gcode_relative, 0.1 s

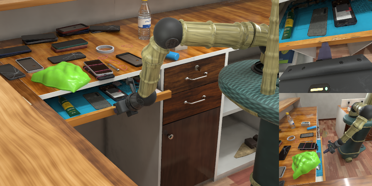R 504 366 5, 81 7 -59, 9 -100 1, 0. Camera -934 1242 869, 75 -51 -42, -56 -83 1

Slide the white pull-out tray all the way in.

G91 G1 X9.2 Y0.1 Z0.4 A0.3 B-0.2 C-0.1 S0.4
